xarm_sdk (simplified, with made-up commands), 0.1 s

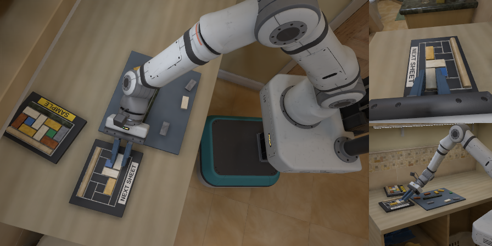R 667 198 41, 22 79 -57, 96 -27 0, 20. Camera 592 313 733, -16 -32 -94, -99 1 16
arm.set_servo_cartesian([667.0, 198.0, 40.8, 179.9, -54.9, 74.7])
arm.set_gripper_position(154)

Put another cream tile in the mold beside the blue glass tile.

arm.set_servo_cartesian([667.2, 198.0, 40.5, 180.7, -54.9, 73.9])
arm.set_gripper_position(232)
